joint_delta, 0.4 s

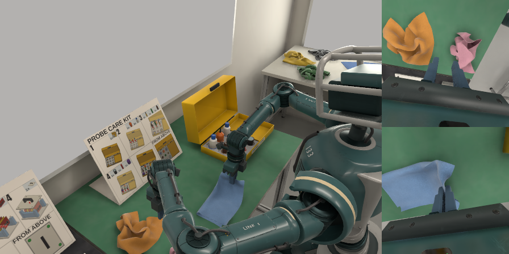R joints 90 22 -107 105 85 -74 82, 399 -44 865, 1 -1 -100, 3 -100 1, 3. L joints 102 64 -106 105 94 -83 -51, 445 323 955, 1 0 -100, -100 0 -1, 30. Torso joints 392. Base. Camera -7 807 1753, 49 -67 -56, -81 -59 0

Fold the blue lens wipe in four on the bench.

R501520497522494501503497 L499499500499500500499500 B505508500
